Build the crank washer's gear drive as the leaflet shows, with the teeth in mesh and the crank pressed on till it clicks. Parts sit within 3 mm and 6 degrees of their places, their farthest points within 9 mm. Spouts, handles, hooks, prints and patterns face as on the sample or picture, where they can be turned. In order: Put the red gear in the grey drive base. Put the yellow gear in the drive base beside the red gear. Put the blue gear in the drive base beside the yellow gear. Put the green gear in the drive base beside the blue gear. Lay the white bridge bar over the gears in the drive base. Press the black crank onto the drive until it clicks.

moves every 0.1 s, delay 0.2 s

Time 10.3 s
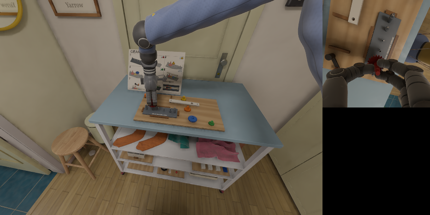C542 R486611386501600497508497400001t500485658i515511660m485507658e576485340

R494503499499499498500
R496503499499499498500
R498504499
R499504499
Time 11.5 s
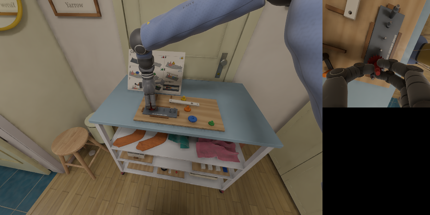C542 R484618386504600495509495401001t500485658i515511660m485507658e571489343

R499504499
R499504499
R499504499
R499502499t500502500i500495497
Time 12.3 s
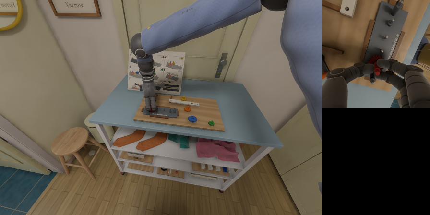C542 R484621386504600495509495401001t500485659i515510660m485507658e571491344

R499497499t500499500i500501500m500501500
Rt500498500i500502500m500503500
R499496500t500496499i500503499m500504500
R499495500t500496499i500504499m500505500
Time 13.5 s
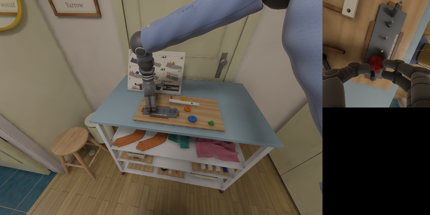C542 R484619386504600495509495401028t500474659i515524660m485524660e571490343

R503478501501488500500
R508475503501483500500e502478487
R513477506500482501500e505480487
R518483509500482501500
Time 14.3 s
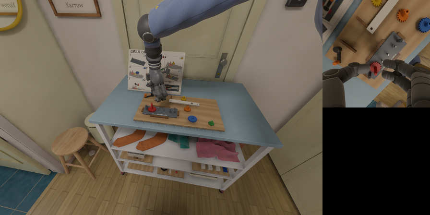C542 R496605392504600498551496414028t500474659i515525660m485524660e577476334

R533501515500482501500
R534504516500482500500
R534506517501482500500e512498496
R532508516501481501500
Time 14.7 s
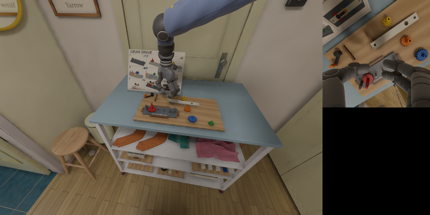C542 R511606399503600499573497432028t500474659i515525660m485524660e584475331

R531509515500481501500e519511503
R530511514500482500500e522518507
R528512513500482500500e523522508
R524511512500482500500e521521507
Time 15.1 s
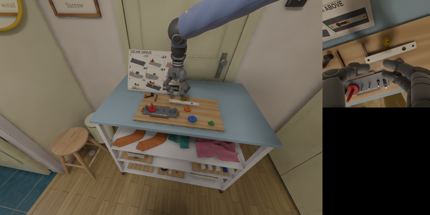C542 R525611406502600500589498455028t500474659i515525660m485524660e592478331

R520512510500482500500e514516505
R516510508501482500500e514516505
R511509505500482500500e512516506
R507507503500485501500
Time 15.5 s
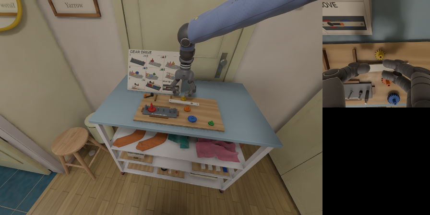C542 R534616411501600500598499482028t500474659i515525660m485524660e600485333

R502504501500491500500
R500501499500495500500
hold
R499499499
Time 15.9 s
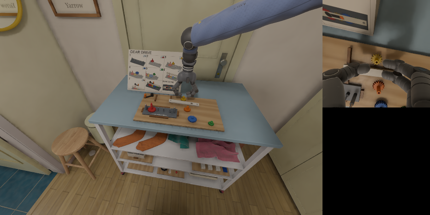C542 R536619412500600500600500498028t500474659i515525660m485524660e602487334

hold
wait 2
R499502502t500507500i500495500m500495500
R499506504501501499500
R499510503i500495500
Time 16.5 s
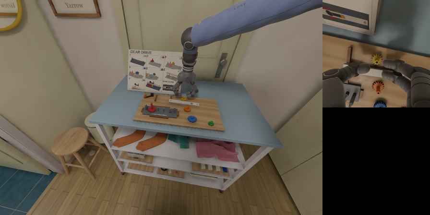C542 R536620413500600500600500498025t500475659i515524660m485523660e601487334

R499512501t500503500i500495500m500495500e504517508
R499509500500500500500t500502500i500495500e508520508
R500505499t500503500i500495500m500495501e507517506
R499500499t500503500i500495500m500495501
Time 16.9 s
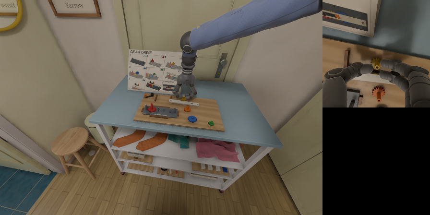C542 R537625414501600500600499498013t500481659i515517660m485517660e603493337

Rt500504500i500495500m500495500
R498499499t500504500i500495500m500494500
Rt500504500i500495500m500494500
Rt500500499i500499499m500500499
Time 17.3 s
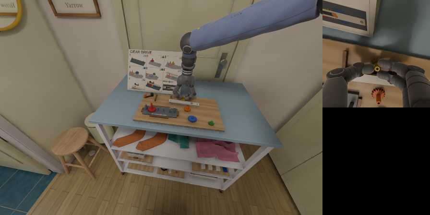C542 R536625414501600501600500498003t500485659i515512661m485511660e604494337

Rt500501498i500498498m500500498
Rt500502498
Ri500497499m500498500
hold
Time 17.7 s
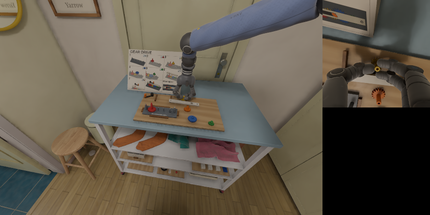C542 R536625414501600500600500498001t500486658i515511660m485509659e604494337

Rm500499500
R499498499t500503499i500497499
R499494499500501500500m500499500
R498489499500503500500
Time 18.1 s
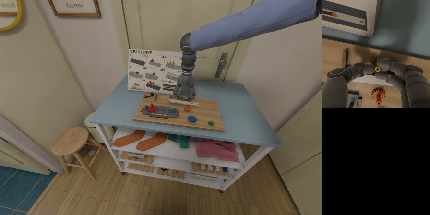C542 R536625414501600500600499498000t500486658i515510660m485508659e604494337

R495485497500509500500
R490483493500514500500i500496498
R484483489500517500500
R478484485500518499500
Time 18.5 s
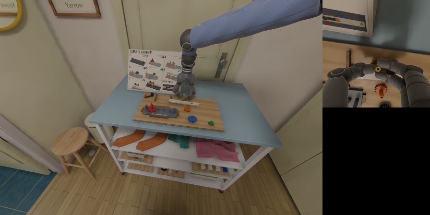C542 R535620412500600500599500485000t500487658i515511660m485507659e604492336

R473486482500517499500
R469488479500518500500
R467490477500518500500
R465492476500517500500
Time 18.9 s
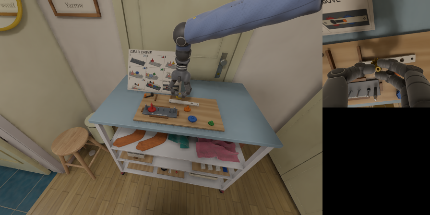C542 R524614405501600501591500459000t500487658i515510660m485507659e602491336

R463494476500517500500e485501506
R464495476499518500500
R466496476499517500500
R469499478500517500500
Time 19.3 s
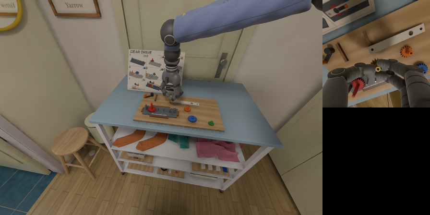C542 R509611395501600501577500436000t500487658i515510660m485507659e596491338

R472501481500518500500
R475502484500518500500
R482504488500517500500
R487505491499515500500
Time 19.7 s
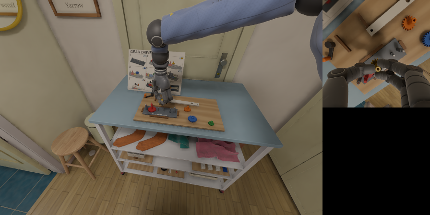C542 R497612387501600501557500418000t500487658i515510660m485507659e590494342

R493504495499510500500e495501502
R497502498500506500500e494493498
Re495491497
Re496493497
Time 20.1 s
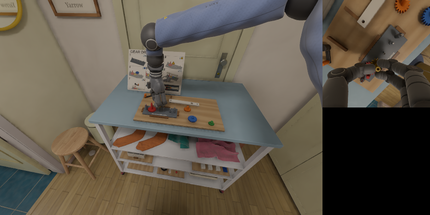C542 R493614384501600500542499409000t500487658i515510660m485507659e587494342

Rt500502500i500495498
hold
hold
Rt500503498i500497498
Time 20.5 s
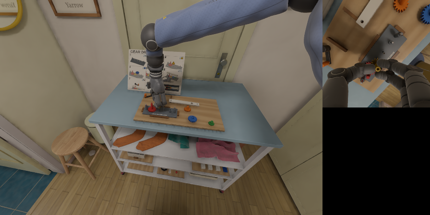C542 R493614384501600500542499409000t500487659i515510660m485507659e587491341

hold
hold
R500500499500502500500
R500502500499506499500
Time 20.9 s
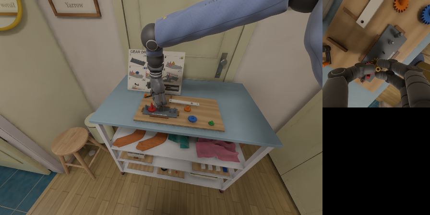C542 R493614384501600500542499409000t500487658i515510660m485507659e587491341

R500503501498507499500
R500504500499504500500
R500504499500502500500
R499504499500502500500
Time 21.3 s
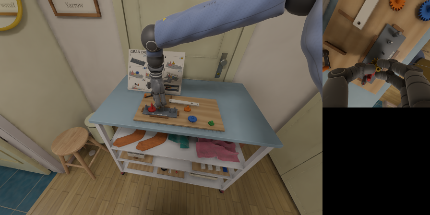C542 R494615385502600498534497406000t500487658i515510660m485507659e587493342

R499505500500502500500
R499505500
R499505499
R499504499
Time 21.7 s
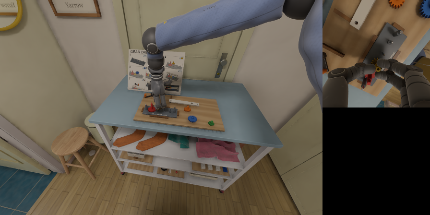C542 R494618385502600498532497405000t500487658i515510660m485507659e587495343

R499504499
R499504499
R499505499
R499505499
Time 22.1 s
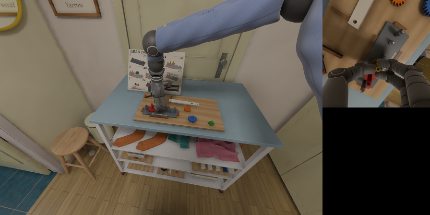C542 R494620385502600498532497405000t500487658i515510660m485507659e587497344

R499504499
hold
hold
R499498499
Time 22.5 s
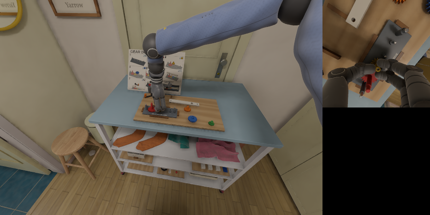C542 R494622385502600498532497405000t500487658i515510660m485507659e587498345

Rt500500499i500500499m500503500
R499498499t500493501i500507500m500510501
R499497499t500488501i500513500m500516501
R499496499t500488501i500513500m500514501
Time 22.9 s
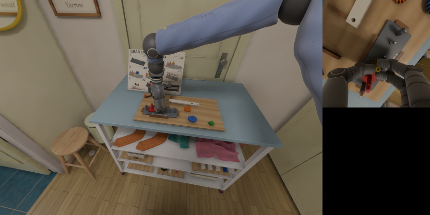C542 R494622385502600498532497405003t500485658i515512660m485511659e587498345

R499495499t500493500i500508500
R499490499
R501485499e500491496
R512479494e512486490
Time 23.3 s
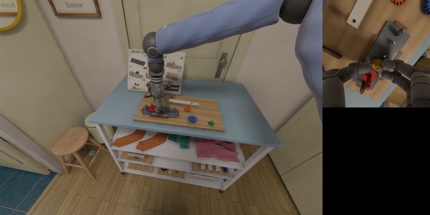C542 R494620385502600498532498405027t500474659i515524660m485524660e587497344

R525475489e527485485
R538480485e539489482
R545489482500500500500e545494481
R548497481500500500500e547499480
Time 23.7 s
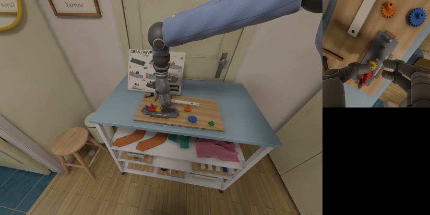C542 R505611381501600499532498405028t500474659i515524660m485524661e598490338

R547500482500500500500e546500479
R547505481500500500500e545504479
R546508482e544507480
R539511484500500500500e537510483
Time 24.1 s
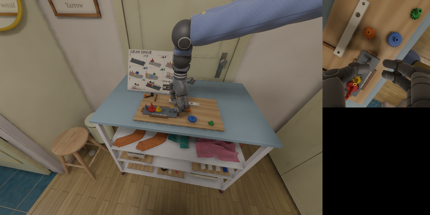C542 R526611373500600500532499405028t500474659i515524660m485524661e618490328

R530512487e528510487
R518510492
R507506496
R500502499
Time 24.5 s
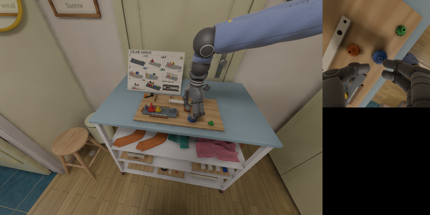C542 R540617368500600500532500405028t500474659i515524660m485524661e631493321

hold
hold
hold
hold
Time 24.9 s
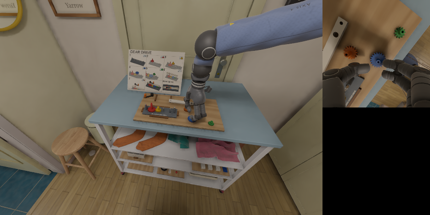C542 R540618368500600500532499405028t500474659i515524660m485524661e631494322

hold
R499500499501504500500t500507500i500495500m500494500
R500501499501508500500
R501501498501512500500i500495500m500494500
R501502498500513500500t500503500i500495500m500494500
R501507498500510500500t500502500i500495500m500494500
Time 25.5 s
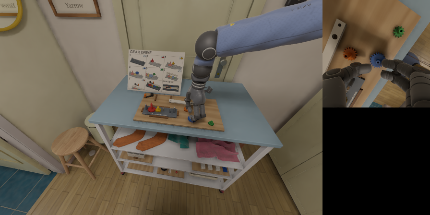C542 R541618367500600500524500403017t500480659i515520660m485520661e632495321

R500511499500506500500t500503500i500495500m500494500
R499510499t500504500i500495500m500494500
R499505499t500504500i500495500m500494500
R499501499t500504499i500495500m500495499
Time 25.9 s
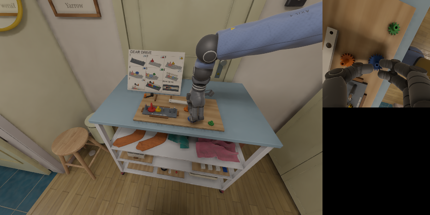C542 R542622367500600500511500401008t500483659i515515660m485513661e633498323

Rt500500499i500499500m500499499
Rt500501499i500499499m500499499
Rt500501498
Rt500503499i500498499m500498499
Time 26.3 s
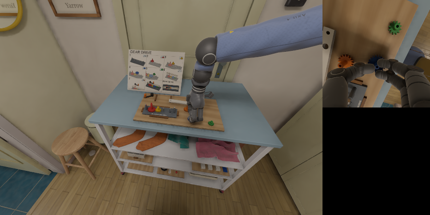C542 R542623367500600500511500401002t500485659i515512660m485508660e633499323

hold
Rt500502500
hold
R499498499
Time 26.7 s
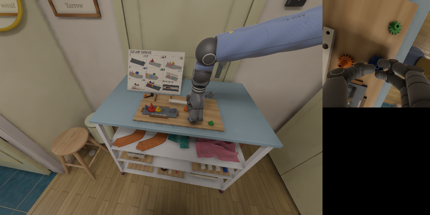C542 R542623367500600500511500401000t500486658i515512660m485507659e633499323

R499493499i500497499
R497487500e499492496
R489477503e492486498
R479470507e484484502
